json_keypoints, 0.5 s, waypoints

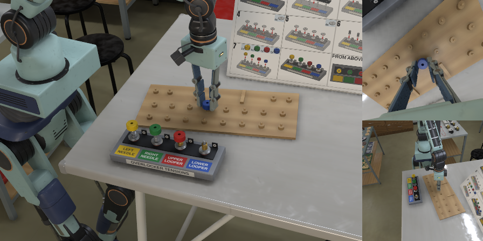R 494 84 40, 0 0 -100, -99 13 0, 26. Base. Camera 1003 -885 870, -40 66 -63, 88 46 -8
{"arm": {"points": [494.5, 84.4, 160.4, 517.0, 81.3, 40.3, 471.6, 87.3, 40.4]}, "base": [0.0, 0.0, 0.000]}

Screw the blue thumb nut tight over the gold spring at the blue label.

{"arm": {"points": [494.4, 84.4, 176.6, 512.2, 82.0, 56.6, 476.4, 86.6, 56.6]}}
